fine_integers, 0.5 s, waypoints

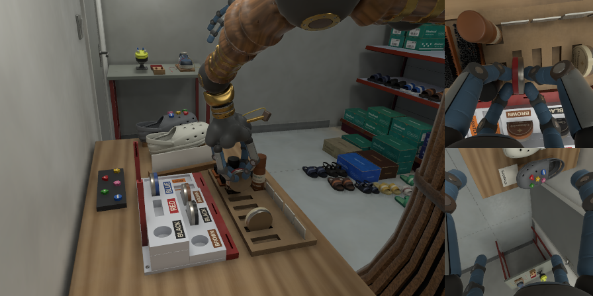R 591 -475 414, 37 -17 -91, 67 -63 39, 195, tips 0 -110 179, 109 0 179, 0 109 179, -109 0 179. L 575 -26 103, -25 -4 -97, -79 58 18, 24, tips 0 22 177, 22 -3 177, 3 -22 176, -21 3 176. Camera 646 774 531, -3 -91 -40, -100 2 3
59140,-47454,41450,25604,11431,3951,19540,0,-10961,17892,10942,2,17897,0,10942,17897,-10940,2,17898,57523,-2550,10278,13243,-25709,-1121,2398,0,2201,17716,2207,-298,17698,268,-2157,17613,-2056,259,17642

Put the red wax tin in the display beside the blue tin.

59117,-47468,41474,25602,11430,3952,19540,0,-10956,17894,10935,2,17900,0,10936,17900,-10936,2,17900,61815,85,16063,8292,-28256,-1426,935,0,1123,17082,503,768,16690,-331,-658,16813,-560,-599,16796
